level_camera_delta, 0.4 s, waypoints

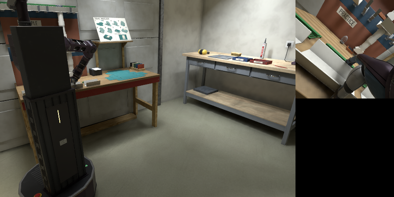R -695 529 1733, -16 97 20, -58 -26 77, 81, tips 12 -12 103, 20 88 105, 5 83 105, -8 33 55, -18 33 50. Base. Camera 1301, 0 36 93, 100 -1 0

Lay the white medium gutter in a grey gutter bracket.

R500498500500500500477t501544502i499474503m500477497r500500497l501500498 B500500500
